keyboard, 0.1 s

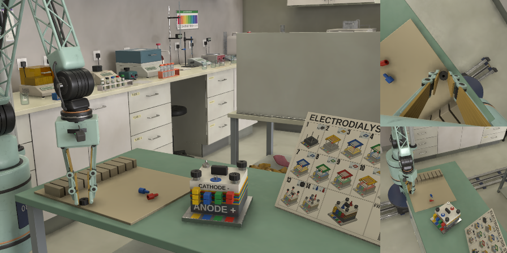R -336 510 1270, 0 100 -1, -98 0 -18, 28. Base. Camera 1397, -1 23 97, 100 3 0

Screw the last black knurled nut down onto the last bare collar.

> d1 r13 x5
